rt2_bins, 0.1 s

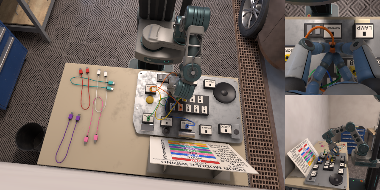R 362 145 117, -50 0 -87, 61 71 -35, 9, tips 0 -19 156, 18 0 157, 0 9 152, -9 0 152. Base. Camera 830 6 1074, -38 -3 -93, -11 99 1

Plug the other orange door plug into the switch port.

0 123 128 128 128 128 126 255 128 127 130 130 128 130 128 130 130 126 128 130 128 128 128
